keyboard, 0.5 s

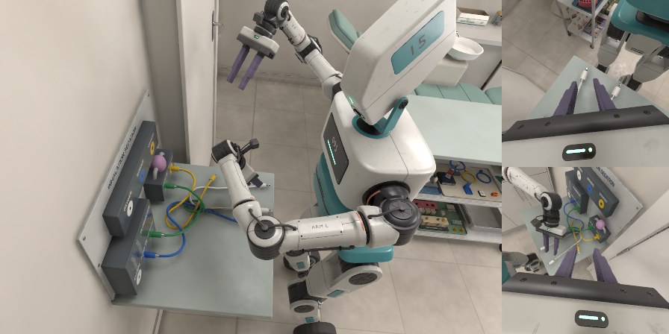R 13 624 938, -42 77 -48, -76 -1 65, 40. L 102 912 768, 44 84 33, 62 -1 -79, 40. Base. Camera 996, 7 74 67, 100 -10 0

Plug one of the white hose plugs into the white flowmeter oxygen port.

L> d25 f18 w24 e13
